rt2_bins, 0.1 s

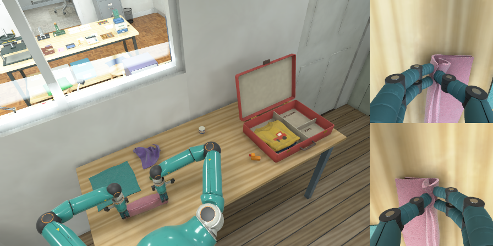R 431 -131 62, 2 -1 -100, -100 7 -2, 1, tips 0 -8 145, 12 10 146, -12 11 146. L 444 92 57, 1 0 -100, 100 -7 1, 0, tips 0 12 145, 12 -4 147, -12 -4 147. Base. Camera -380 29 1334, 68 -29 -67, -46 -88 -9

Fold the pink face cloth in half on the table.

0 123 129 124 128 128 128 255 128 128 128 128 128 128 128 128 128 122 128 124 128 128 128 255 128 128 128 128 128 128 128 128 128 128 128 128
